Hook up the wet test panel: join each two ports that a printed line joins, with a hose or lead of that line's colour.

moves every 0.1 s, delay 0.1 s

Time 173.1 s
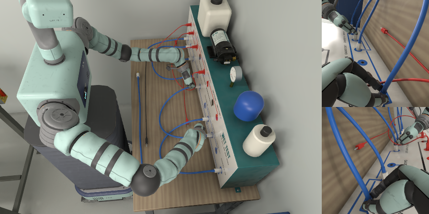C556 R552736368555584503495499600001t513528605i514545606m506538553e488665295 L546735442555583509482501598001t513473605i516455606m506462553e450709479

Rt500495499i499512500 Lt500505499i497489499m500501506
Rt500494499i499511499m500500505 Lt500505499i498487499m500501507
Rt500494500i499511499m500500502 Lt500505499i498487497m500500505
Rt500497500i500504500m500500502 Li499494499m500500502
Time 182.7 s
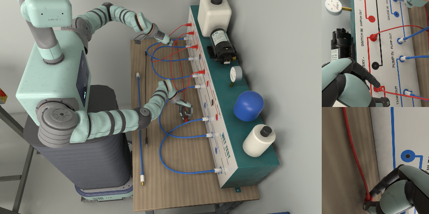C556 R534748401509579439600495508002t513528604i514549606m506537558e482685361 L510690475532580551414502551012t513478604i513443605m506463562e431672519

R493458512t501507498i501493497m500500497e513470505
R492456513t501508498i501492497e511468507
R493466509500501501500t501509497i501491496m500500498e507477507
R497483504t501511496i501490496m500500498
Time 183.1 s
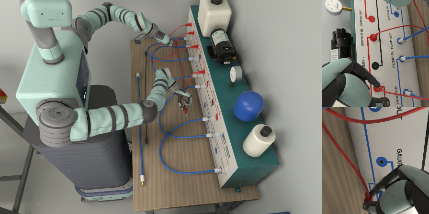C556 R532731407509579439600495508002t513528604i514548605m506537555e487672362 L510690475532580551414502551012t513478604i513443605m506463562e431672519

R499495500t501509497i501491497
Rt500505499i500495499m500501499
hold
Rm500500501
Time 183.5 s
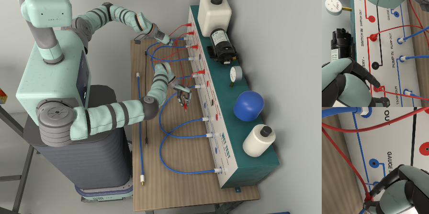C556 R531729407508579439600495507002t512528604i513549605m506537554e487672362 L511690475532580551414502551012t513478604i513443605m506463562e431672519

Ri501495498
R499496485t501505498
R500494464
R502493451t501506498
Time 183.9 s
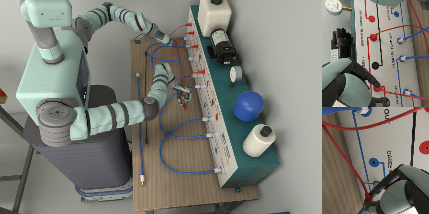C556 R531728403508579439600495507002t512528604i513549605m506537554e491672354 L510690475532580551414502551012t513478604i513443605m506463562e431672519

R502493448t501507498i501493498
R501493449t501508498i501492498m500500499e510491453
R501492449t501509497i501491497
R501492450t502510497i502490496m500501499
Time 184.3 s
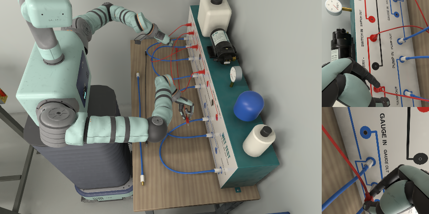C556 R532725381508579440600495507002t512528604i513549605m506537554e495668332 L511690474532580551414502551012t513478604i513443605m506463562e431672519

R502493449t501512497i502489496
R502493448 L498507488500497500500
R502492449t501512496m500500499 L496520472500493500500
R502492449 L495527462501490499500
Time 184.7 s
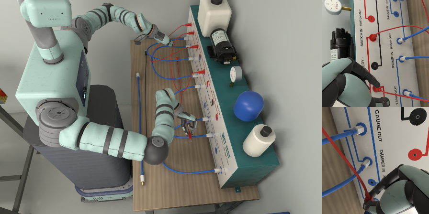C556 R533723359508579440600495507002t512529604i514549605m506538553e494664310 L510693471530580552412502548012t513478604i513443605m506463562e435677515

R502493449 L495529459501490499500
R502493450 L495529459500490499500
R501492451 L496529460500490499500
R501490452e481483464 L500527462500490499500
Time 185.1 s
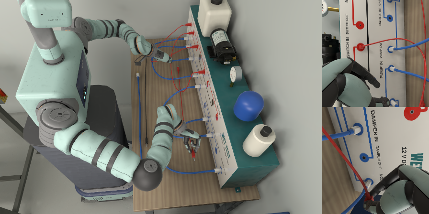C556 R535720336508579440600495507001t512529604i514549605m506538553e486659291 L508707454523579556406503533012t513478604i513443605m506463562e447696498

R501488453e480481468 L505526465500490500500
R501482458498501499500t501509497i501490496 L512525468500491500500
R501475464497501497500t501505499i501494498 L517524470500492499500
R500468471496500495500t501504499i501495498m500500501 L521524472500492499500
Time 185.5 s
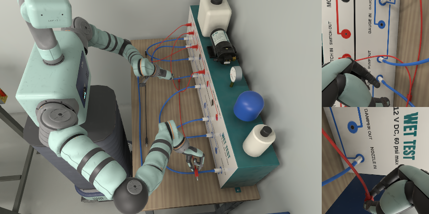C556 R535715318508579439600495507001t512529604i513549605m506538553e479653280 L511718440515579559402503521012t513478604i513443605m506463562e452705483

R500461475495500493500m500499502 L524523473500492499500
R500457477494501493500 L525522474500493499500e522495469
R499455478494501493500 L525522474499493499500e522491469
R499454479494501493500t501506498i501494498 L526523474499492499500e520490466
